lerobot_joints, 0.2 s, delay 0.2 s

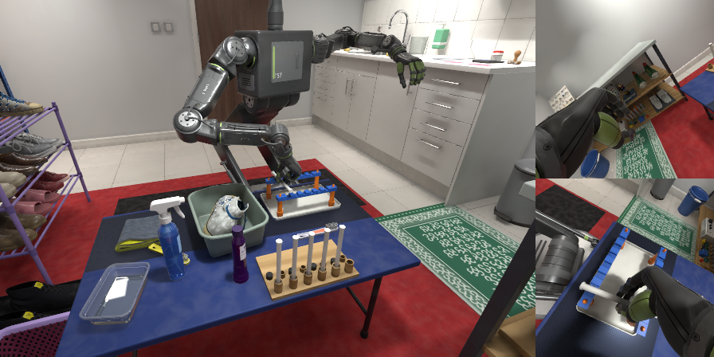R joints 24 50 -59 116 62 -70 -10, 266 -158 121, -34 -20 -92, 31 90 -32, 7, tips 15 33 125, 24 55 126, 6 55 125, -10 43 57, -22 41 52. L joints 73 113 -75 121 119 -29 -28, 394 411 446, 36 -14 -92, -85 35 -39, 30, tips 15 -24 124, 21 -69 126, 4 -70 125, -13 -71 121, -27 -72 110. Torso joints 255. Base. Camera 980 -777 631, -70 54 -47, 61 79 0
{"right_j1.pos": 24.3, "right_j2.pos": 49.7, "right_j3.pos": -59.3, "right_j4.pos": 116.2, "right_j5.pos": 61.9, "right_j6.pos": -69.6, "right_j7.pos": -10.5, "right_grip.pos": 7, "right_thumb_x.pos": 14.6, "right_thumb_y.pos": 33.0, "right_thumb_z.pos": 124.7, "right_index_x.pos": 23.6, "right_index_y.pos": 54.9, "right_index_z.pos": 125.9, "right_middle_x.pos": 6.3, "right_middle_y.pos": 55.2, "right_middle_z.pos": 125.2, "right_ring_x.pos": -10.2, "right_ring_y.pos": 42.6, "right_ring_z.pos": 57.4, "right_little_x.pos": -21.6, "right_little_y.pos": 40.9, "right_little_z.pos": 52.0, "left_j1.pos": 72.7, "left_j2.pos": 112.6, "left_j3.pos": -74.6, "left_j4.pos": 120.9, "left_j5.pos": 118.9, "left_j6.pos": -28.5, "left_j7.pos": -27.9, "left_grip.pos": 32, "left_thumb_x.pos": 15.3, "left_thumb_y.pos": -24.4, "left_thumb_z.pos": 124.2, "left_index_x.pos": 21.0, "left_index_y.pos": -69.5, "left_index_z.pos": 125.6, "left_middle_x.pos": 4.0, "left_middle_y.pos": -70.1, "left_middle_z.pos": 125.5, "left_ring_x.pos": -12.6, "left_ring_y.pos": -70.7, "left_ring_z.pos": 121.3, "left_little_x.pos": -27.3, "left_little_y.pos": -72.3, "left_little_z.pos": 109.5, "t1.pos": 254.8, "forward.pos": 0.0, "left.pos": 0.0, "turn_left.pos": 0.0}

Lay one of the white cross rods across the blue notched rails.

{"right_j1.pos": 24.2, "right_j2.pos": 49.6, "right_j3.pos": -59.2, "right_j4.pos": 115.9, "right_j5.pos": 62.0, "right_j6.pos": -69.4, "right_j7.pos": -10.3, "right_grip.pos": 0, "right_thumb_x.pos": 17.1, "right_thumb_y.pos": 40.9, "right_thumb_z.pos": 122.7, "right_index_x.pos": 22.3, "right_index_y.pos": 49.0, "right_index_z.pos": 123.9, "right_middle_x.pos": 5.7, "right_middle_y.pos": 51.8, "right_middle_z.pos": 124.4, "right_ring_x.pos": -10.5, "right_ring_y.pos": 42.0, "right_ring_z.pos": 57.1, "right_little_x.pos": -21.2, "right_little_y.pos": 40.9, "right_little_z.pos": 51.9, "left_j1.pos": 72.7, "left_j2.pos": 112.6, "left_j3.pos": -74.6, "left_j4.pos": 120.9, "left_j5.pos": 118.9, "left_j6.pos": -28.5, "left_j7.pos": -27.9, "left_grip.pos": 32, "left_thumb_x.pos": 15.4, "left_thumb_y.pos": -24.2, "left_thumb_z.pos": 124.3, "left_index_x.pos": 21.0, "left_index_y.pos": -69.7, "left_index_z.pos": 125.6, "left_middle_x.pos": 4.0, "left_middle_y.pos": -70.2, "left_middle_z.pos": 125.5, "left_ring_x.pos": -12.6, "left_ring_y.pos": -70.8, "left_ring_z.pos": 121.3, "left_little_x.pos": -27.4, "left_little_y.pos": -72.4, "left_little_z.pos": 109.5, "t1.pos": 254.8, "forward.pos": 0.1, "left.pos": 0.1, "turn_left.pos": 0.0}
